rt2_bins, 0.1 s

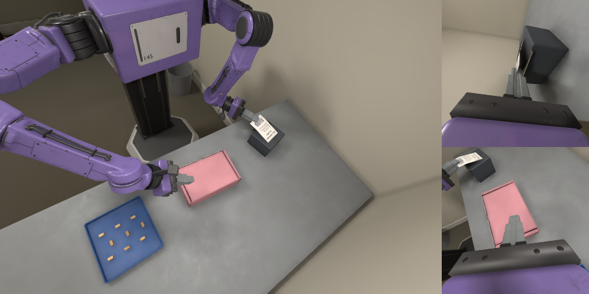R 549 -164 148, 29 70 -65, 92 -39 0, 0. L 466 240 96, 89 45 -10, -10 -2 -99, 0. Base. Camera 720 -294 777, -29 41 -87, 60 78 16

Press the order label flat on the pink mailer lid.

0 128 128 128 128 128 128 255 134 118 134 130 127 113 255 128 128 128
